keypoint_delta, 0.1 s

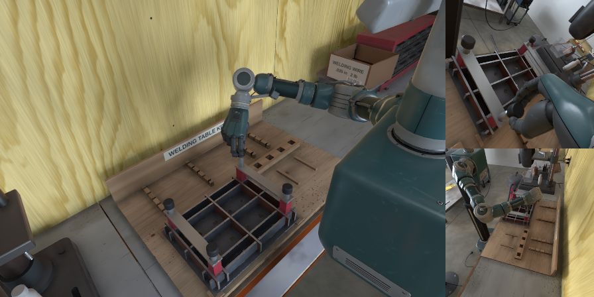R 24 558 695, 0 100 0, -32 -1 -95, 23, tips 15 27 124, 23 65 125, 6 65 125, -10 43 56, -22 41 51. Base. Camera 749, -4 62 79, 100 6 0

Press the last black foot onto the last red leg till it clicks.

R498512503500500484511500514t502523492i499488497m500490496r500499500l501499501 B500500500
